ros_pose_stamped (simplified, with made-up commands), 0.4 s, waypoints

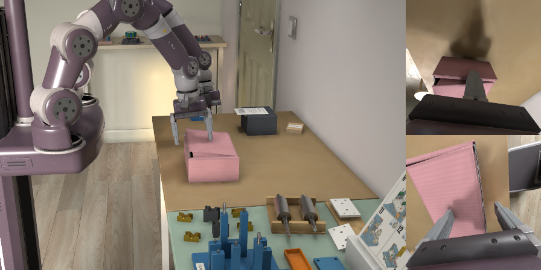R 420 19 93, 11 0 -99, -99 0 -11, 93. L 481 120 85, 13 -27 -95, 99 2 13, 0. Base. Camera 302 -1457 646, 9 93 -34, 100 -10 1
right_pose: {position: {x: 0.4200, y: 0.0191, z: 0.0935}, orientation: {x: -0.706, y: 0.706, z: -0.040, w: 0.038}}
right_gripper: {position: 0.0927}
left_pose: {position: {x: 0.4810, y: 0.1202, z: 0.0854}, orientation: {x: 0.700, y: 0.698, z: -0.050, w: 0.142}}
left_gripper: {position: 0.0000}
base: {forward: 0.0000, left: 0.0000, turn_left: 0.000}

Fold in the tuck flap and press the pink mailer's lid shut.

right_pose: {position: {x: 0.4173, y: 0.0190, z: 0.0800}, orientation: {x: -0.707, y: 0.706, z: -0.017, w: 0.013}}
right_gripper: {position: 0.0922}
left_pose: {position: {x: 0.4776, y: 0.1394, z: 0.1198}, orientation: {x: 0.705, y: 0.700, z: -0.024, w: 0.114}}
left_gripper: {position: 0.0281}
base: {forward: -0.0001, left: -0.0001, turn_left: 0.000}
